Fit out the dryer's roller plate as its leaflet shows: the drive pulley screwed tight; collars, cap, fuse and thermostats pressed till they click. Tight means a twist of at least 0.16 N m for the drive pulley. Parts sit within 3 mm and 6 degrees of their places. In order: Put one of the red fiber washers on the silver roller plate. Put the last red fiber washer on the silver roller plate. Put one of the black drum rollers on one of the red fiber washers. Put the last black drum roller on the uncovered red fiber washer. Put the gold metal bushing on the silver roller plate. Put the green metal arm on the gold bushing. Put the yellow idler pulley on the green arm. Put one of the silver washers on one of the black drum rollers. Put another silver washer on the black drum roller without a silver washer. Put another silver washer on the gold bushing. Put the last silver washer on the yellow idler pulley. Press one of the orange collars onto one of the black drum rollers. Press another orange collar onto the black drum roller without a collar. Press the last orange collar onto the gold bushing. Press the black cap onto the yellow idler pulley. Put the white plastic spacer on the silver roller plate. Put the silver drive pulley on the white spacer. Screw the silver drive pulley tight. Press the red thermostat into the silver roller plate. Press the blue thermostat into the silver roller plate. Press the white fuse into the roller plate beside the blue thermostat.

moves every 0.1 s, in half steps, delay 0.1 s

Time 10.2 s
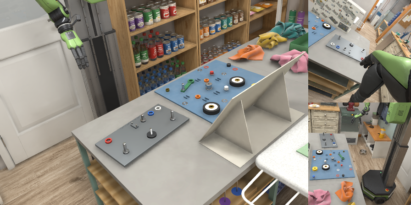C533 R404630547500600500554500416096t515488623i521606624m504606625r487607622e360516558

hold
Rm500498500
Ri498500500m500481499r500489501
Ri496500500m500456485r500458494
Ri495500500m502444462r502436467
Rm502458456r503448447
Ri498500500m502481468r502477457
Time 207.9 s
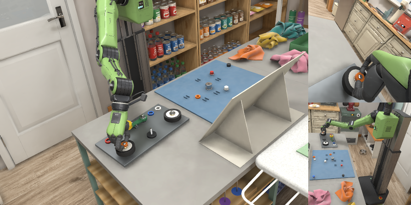C533 R453679452500600500469500405010t518529607i519563608m507545563r490543555e435629546

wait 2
Rt500506498i501493497
Rt501500500i500499500
Rt500498500i500501500
Rt500497500i500503500
Rt499496500i500504499
Rt499493500i499507500m500499503r500499503
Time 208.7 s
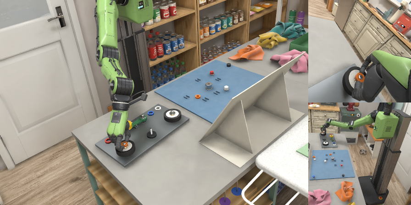C533 R453678452500600500469500405015t518526607i519566608m507545563r490543555e435629546

Rt499496500m500499506r500498506
Rt499498499i498504500r500498507
Rm500500506r500498506
Rm500500506r500499505
R500486500500502500500
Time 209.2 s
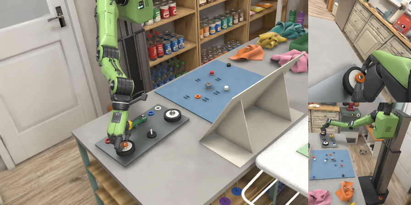C533 R453678452500600500469500405021t517522606i517572608m507543570r490540563e435629546

R500462500500504500500
R498442511500508500500m500500501
R498436533500514500500
R496450560500520500500
R493472581500522500500
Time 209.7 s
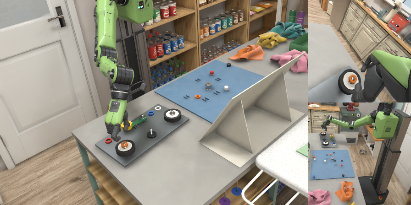C533 R453667456500600499462499408021t517522606i517572608m507543574r490540566e432629546

R491492595503522501500
R493500598503522501500
R494502578502518499500
R499502542
hold
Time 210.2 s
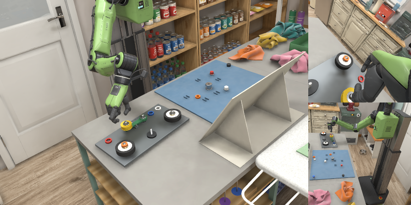C533 R451665478500600499446499416021t517522606i517572608m507543574r490540566e421639556

R502502499
hold
B500500503
B500500512
B500500525
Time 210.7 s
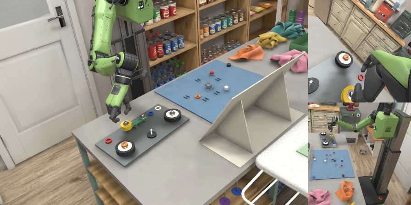C533 R452665478500600500446500416021t517522606i517572608m507543574r490540566e421639556

R503500501 B500500539
B500500551
R504500502 B500500561
B500500569
R503500501500498500500 B500500576
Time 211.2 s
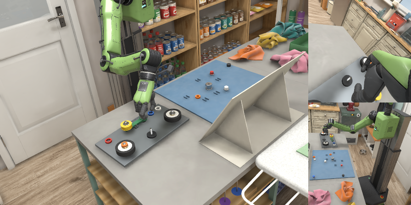C533 R482665480500600500461500408021t517522606i517572608m507543574r490540566e436639552

B500500579
B500500580
B500500578
B500500575
B500500569
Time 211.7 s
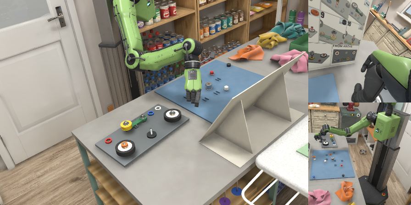C533 R531665495500600500489500401021t517522606i517572608m507543574r490540566e466639552

B500500560
B500500550
R498498500 B500500538
B500500525
R498500498500502500500 B500500511
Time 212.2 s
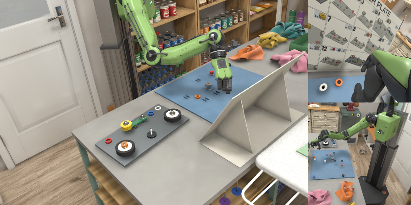C533 R559665512500600500508500400021t517522606i517572608m507543574r490540566e487639556

hold
hold
R500500500
hold
hold
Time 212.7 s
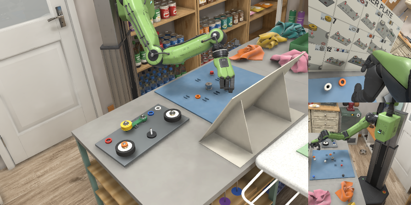C533 R560665513500600500508500400021t517522606i517572608m507543574r490540566e489639557

R514528497500490500500
R527556492500480500500
R527580492500476500500
R522584493500478500500
R512576497500482500500
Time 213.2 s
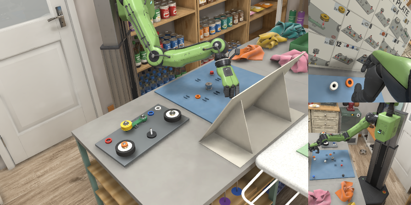C533 R565677511500600500521500402021t517522606i517572608m507543574r490540566e490641559

R504560500500486498500
R500540500498492498500
R500524502500496498500
R500510500500498500500
hold
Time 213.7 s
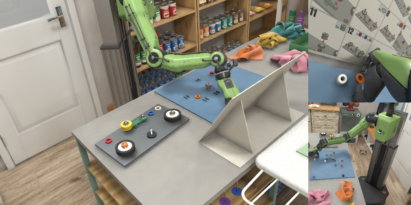C533 R566689511500600500529500404021t517522606i517572608m507543574r490540566e489644562

hold
hold
Rt501505500i501495500
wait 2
Rt500502500i500495500
Ri500495500
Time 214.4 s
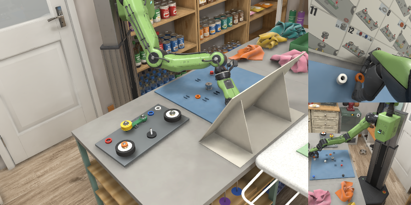C533 R566689511500600500529500404014t518526606i518568607m507543574r490540566e489644562

Rt500501500
Rt500503500i500495500
Rt500499500i500499500
R500502502t500502499i500498499m500500499r500500499
Rt500504498i501496498m500500497r500500497
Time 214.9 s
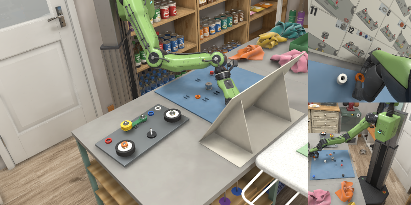C533 R566689511500600500529500404011t517527607i518563608m507543574r490540566e489644562

R500504500
Rt500504499i501495499m500500497r500500497
Rm500500497r500500497
Rm500500497
R500502500m500500497r500500497
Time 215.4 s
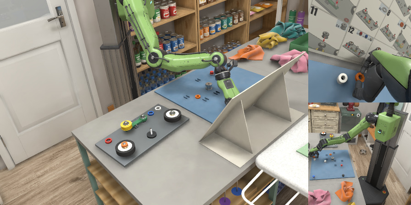C533 R566689511500600500529500404009t518529607i518563608m507543569r490540561e488644562

hold
Rm500500497r500501497
hold
hold
R500492500500502500500m500501498r500501499
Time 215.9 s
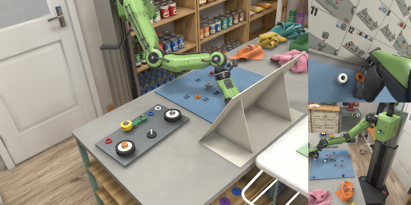C533 R566689511500600500529500404009t518529607i518563608m507543565r490541557e488644562

R502478500500504500500
R502450500500508500500
R502426504500512500500m500501499r500501499
R507412518
R514418537500498500500
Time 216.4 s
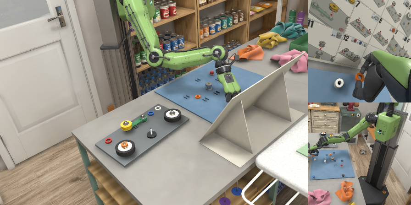C533 R566680512500600500524500403010t518529607i518563608m507545563r490542556e490642560

R522446560500482500500
R527478578500470502500
R528498586500464502500
R530500586500462500500
R530502584500462500500
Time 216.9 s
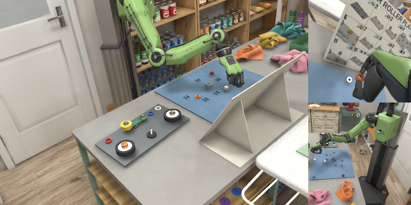C533 R571668527500600500540500408010t518529607i518563608m507545563r490543556e492644564

R530502584502464500500
R529502582502466500500
R527500576500468500500
R517500547500480500500
R509500519500492500500
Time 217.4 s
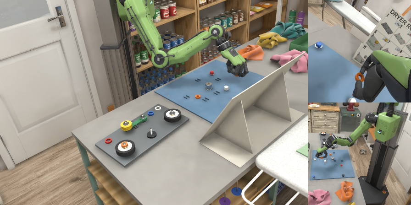C533 R578668549500600500569500427010t518529607i518563608m507545563r490543556e494651576

hold
hold
R500500502
hold
B500500497
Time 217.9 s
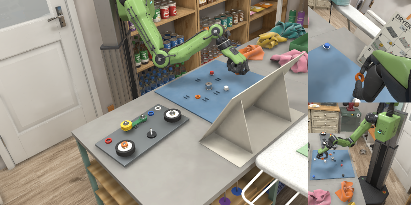C533 R579668550500600500570500428010t518529607i518563608m507545563r490543556e495651576

B500500488
B500500474
R498500498 B500500459
B500500447
R498500498 B500500437
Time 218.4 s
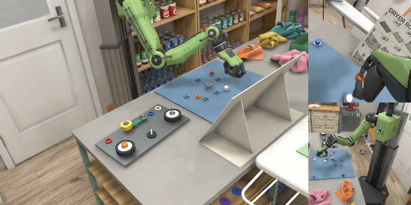C533 R569668540500600500563500422010t518529607i518563608m507545563r490543556e486651572

B500500430
B500500424
R498500500 B500500421
B500500420
B500500423
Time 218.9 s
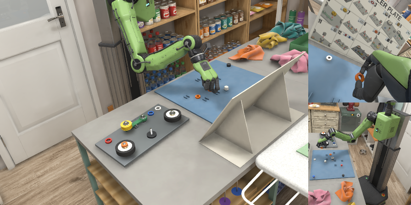C533 R539668516500600500543500410010t518529607i518563608m507545563r490543556e467651568

R500498500 B500500428
B500500435
B500500446
B500500457
R503500501 B500500470
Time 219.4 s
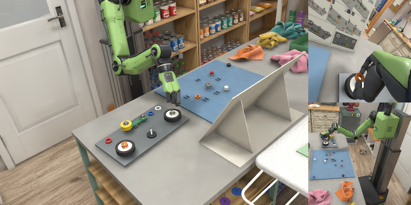C533 R499668499500600500518500402010t517529607i518563608m507545563r490543556e442651567

B500500484
R503500501
hold
hold
R500498500t501503499i501494497
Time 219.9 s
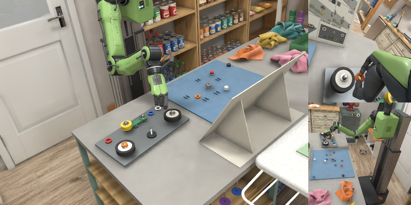C533 R493668497500600500514500401010t518529607i518563608m507545563r490543556e440651568

hold
hold
R503500501
R513502502500496500500
R524504501500490500500
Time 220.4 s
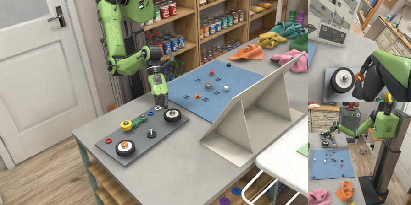C533 R493668497500600500515500401010t518529607i518563608m507545563r490543556e440651568

R532508502500488500500
R529512501500488500500
R520520502500492500500
R510526501500494500500
R504530502500496500500
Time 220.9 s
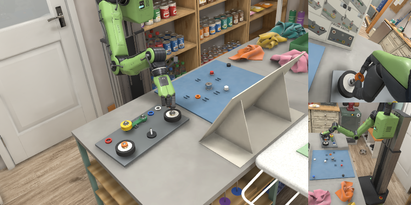C533 R499671497500600500523500403010t518529607i518563608m507545563r490543556e444651569

R501530502
R500526500499498498500
R500520500
hold
R500504500
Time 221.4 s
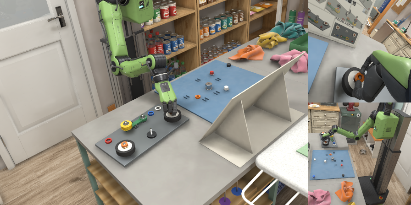C533 R499678498500600500526500403010t518529607i518563608m507545563r490543556e443653571

R500500500
hold
Rt499505498i501493497
R500502500t500509496i502490495m500500501r500500501
R500504500t500511494i502487493
R500506500
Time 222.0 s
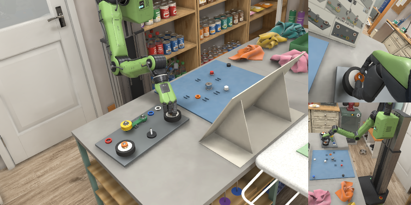C533 R500678497501600500526500403010t518529607i518563608m507545563r490543556e443653571

R500508500t500513495i502486493m500500499r500500499
R500510500
R500512500
R500514500
hold
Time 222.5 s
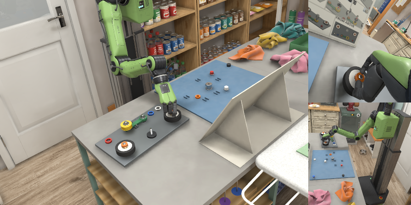C533 R500679498501600499526499403010t518529607i518563608m507545563r490543556e443653572

R500510500
R500504500
R500500500
R500498500501500502500
R500496500
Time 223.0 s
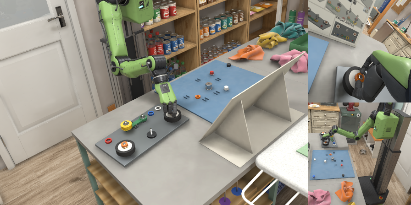C533 R500679497501600500526500403010t518529607i518563608m507545563r490543556e443653572

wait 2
Rt500507497i501493497
Rt500500499i500499500
Rt500498500i500502500
Rt500497500i500503499
Rt500496500i500504499
Rt499493500i499508500m500499503r500499502
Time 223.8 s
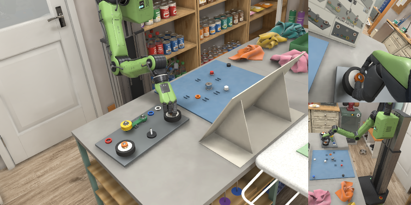C533 R499678497500600500526500403014t518527607i518565608m507545563r490543556e443653571

Rt499495500i499507500m500499506r500499505
Rt499498499r500499505
Rm500500506r500499505
Rm500500506r500499505
R500488500r500499505
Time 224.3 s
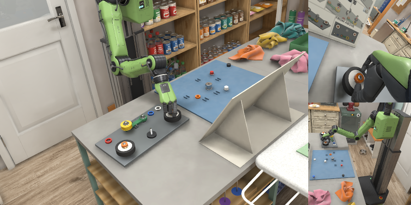C533 R499678497500600500526500403022t517522606i517572608m507544571r490541563e443653571

R500464500500502500500
R510444513500498500500
R526436534500490500500m500500501
R540448557500478500500
R551472572500470500500
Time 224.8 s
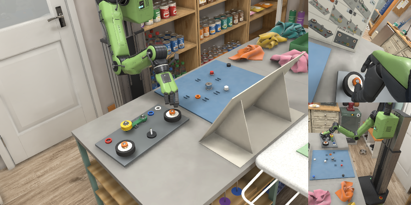C533 R503667502500600500530500405022t517522606i517573608m507544574r490540566e446651570

R558494579501464502500
R559502581503462501500
R559500581502462499500
R558500579500462500500
R557500577500462500500
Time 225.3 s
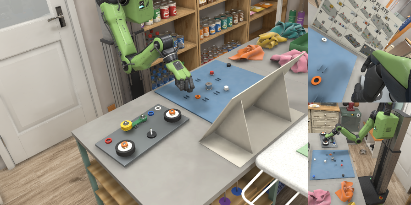C533 R518665524500600500561500421022t517522606i517573608m507544574r490540566e458656584

R554500575502464499500
R542500556502474499500
R522500528502486499500
hold
hold
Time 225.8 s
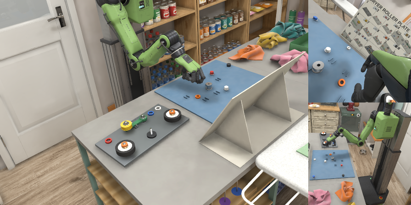C533 R526665535500600500575500434022t517522606i517573608m507544574r490540566e464657592

R512528509500496500500
R524556516500490500500
R526580519500490500500
R520584513499494498500
R510576508
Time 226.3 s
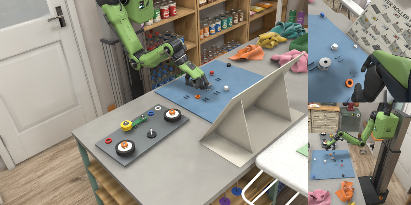C533 R531677537500600500579500438022t517522606i517573608m507544574r490540566e464658597

R503558505
R501540502
R501524502
R500512500
hold
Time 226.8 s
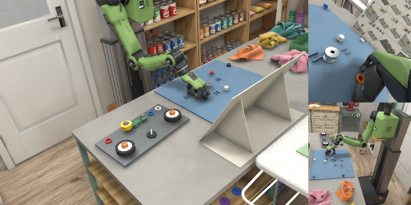C533 R532689538501600500579499439021t517522606i517572608m507544574r490540566e461660601

hold
hold
Rt500505500i500495500
hold
hold
Ri500495500
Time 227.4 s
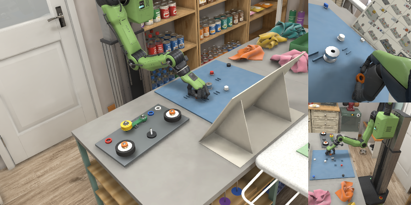C533 R532689538501600500579499439015t517526606i517568607m507544574r490540566e461660601

hold
Rt501501500i501495500
Rt501503500i501495500
hold
Rt500500499i500499499
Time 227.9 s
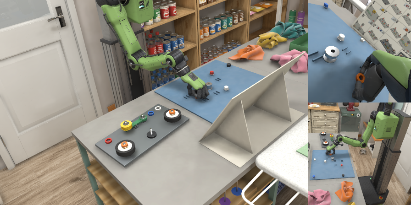C533 R531689538501600500579499439011t518528607i518563608m507544574r490540566e461660601

Rt500502498i500498498m500500498r500500498
Rm500500497r500500497
Rt500503499i500497499m500500497
Rm500500497r500500497
Rm500500497r500500497
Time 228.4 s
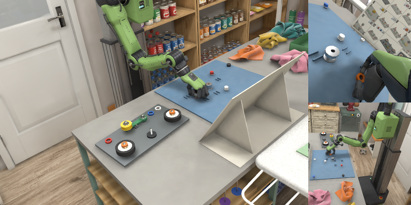C533 R531689538500600500579499439010t518529606i518563607m507544571r490540563e461660601

R499502498t500503499i501495499m500500497
Rm500500497r500500497
hold
Rm500500497r500501497
hold
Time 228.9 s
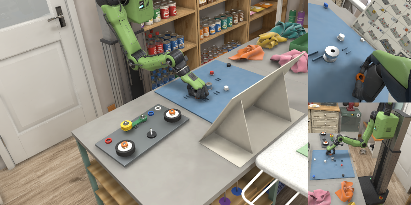C533 R531689538501600499579499439010t518529606i518563608m507544567r490541559e461660601

Rt500503498i500495498m500500497r500501498
hold
hold
R499490498m500501499r500501499
R499476498503500501500
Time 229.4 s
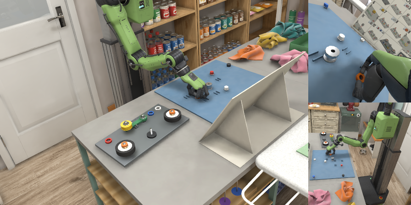C533 R531688538500600500579500439010t518529606i518563608m507544564r490542556e461660601

R501446497i501495498
R497422499t499501499i500497499m500500501r500500501
R482410490500506500500t499500499m500499503r500499503
R459422479501516502500
R437452466501526502500t500501499i501496498m500499503
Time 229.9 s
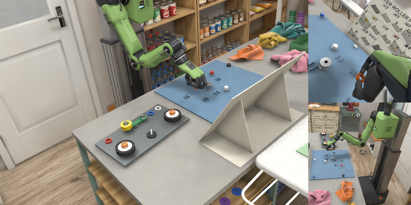C533 R529672537500600500577500436010t517529606i518563608m507544565r490542558e463658597

R422482461501534502500t500502499m500500501
R416498460500538500500t500503499i501495498
R418500459500538500500t499501499i500497499
R420500458500538500500r500500501
R421500460499538503500m500500501
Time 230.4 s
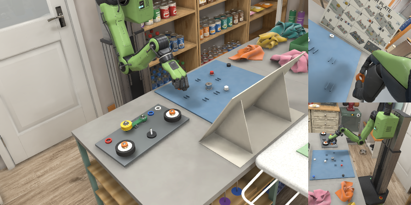C533 R509668527500600501554500416010t517529606i518563608m507544567r490542559e450659588

R421500460499538503500t500501500
R425500462500538500500
R427498463500538500500
R428500464500538500500
R431500465499538503500
